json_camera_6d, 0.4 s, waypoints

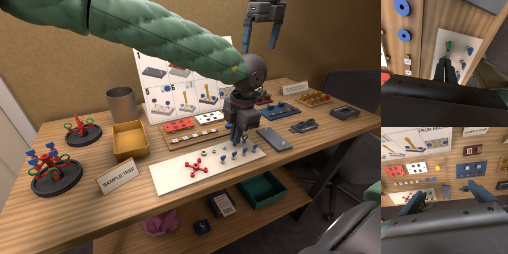R 225 -263 578, 0 81 58, 88 -28 39, 110. L 141 37 552, 0 81 58, 40 53 -75, 5. Camera 391, 0 -81 -59
{"right": {"position": [0.225, -0.263, 0.578], "rotation": [-0.481, -0.510, 0.713, 0.877, -0.281, 0.390], "gripper": 0.110}, "left": {"position": [0.141, 0.037, 0.552], "rotation": [0.917, -0.234, 0.324, 0.400, 0.533, -0.746], "gripper": 0.005}}

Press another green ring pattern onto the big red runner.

{"right": {"position": [0.225, -0.263, 0.577], "rotation": [-0.481, -0.511, 0.712, 0.877, -0.282, 0.389], "gripper": 0.110}, "left": {"position": [0.141, -0.001, 0.525], "rotation": [0.916, -0.235, 0.324, 0.400, 0.533, -0.745], "gripper": 0.000}}
